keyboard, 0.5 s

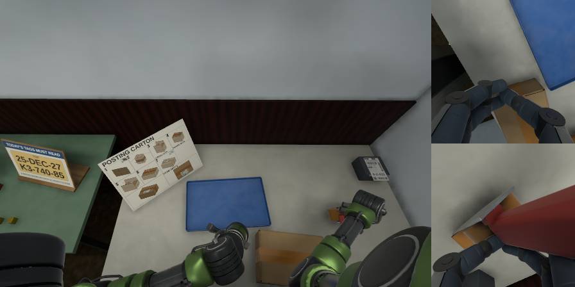R 572 897 267, 0 95 31, -90 -14 42, 1, tips 0 -6 140, 12 20 147, -12 5 141. L 55 745 110, 0 100 0, 50 0 87, 0, tips 0 4 144, 12 -4 146, -12 -4 146. Base. Head 0 55. Camera 1018, 0 82 57, 100 0 0

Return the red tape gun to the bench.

R> d2 r2 s11 k1 e1 x1 thumb 0 -3 1 middle 0 2 1
